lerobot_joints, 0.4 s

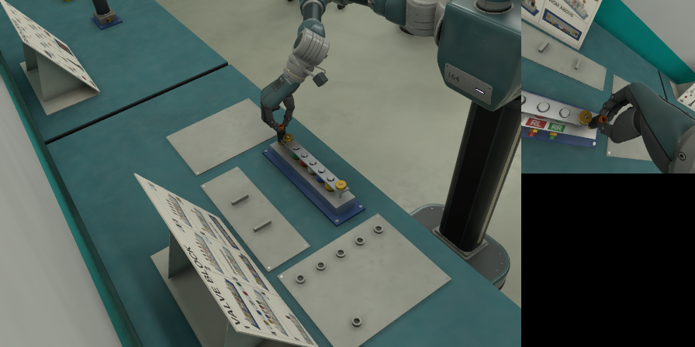R joints 83 81 -87 132 -129 73 -108, 454 -274 910, 0 1 -100, 97 -24 0, 8, tips 14 31 124, 24 55 125, 6 53 125, -10 40 61, -21 40 55. Torso joints 631. Base. Camera 957 577 1733, -31 -63 -71, -84 54 -11
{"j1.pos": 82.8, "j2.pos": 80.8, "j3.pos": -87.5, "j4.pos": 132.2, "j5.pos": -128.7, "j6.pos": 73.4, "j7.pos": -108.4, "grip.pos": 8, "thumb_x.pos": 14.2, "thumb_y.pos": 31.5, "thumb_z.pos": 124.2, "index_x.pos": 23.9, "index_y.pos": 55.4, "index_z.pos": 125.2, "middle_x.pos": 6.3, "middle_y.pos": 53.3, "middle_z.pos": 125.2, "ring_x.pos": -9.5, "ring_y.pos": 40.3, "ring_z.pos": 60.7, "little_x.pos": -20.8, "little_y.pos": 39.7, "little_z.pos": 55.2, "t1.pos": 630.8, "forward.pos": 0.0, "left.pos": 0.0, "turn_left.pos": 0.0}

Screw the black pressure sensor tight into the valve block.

{"j1.pos": 85.4, "j2.pos": 63.1, "j3.pos": -88.9, "j4.pos": 126.3, "j5.pos": -123.8, "j6.pos": 110.7, "j7.pos": -57.6, "grip.pos": 0, "thumb_x.pos": 16.5, "thumb_y.pos": 40.6, "thumb_z.pos": 121.2, "index_x.pos": 23.0, "index_y.pos": 50.1, "index_z.pos": 124.0, "middle_x.pos": 5.5, "middle_y.pos": 47.3, "middle_z.pos": 122.9, "ring_x.pos": -9.5, "ring_y.pos": 41.2, "ring_z.pos": 57.0, "little_x.pos": -21.1, "little_y.pos": 40.6, "little_z.pos": 51.9, "t1.pos": 626.9, "forward.pos": -0.2, "left.pos": -0.1, "turn_left.pos": 0.0}
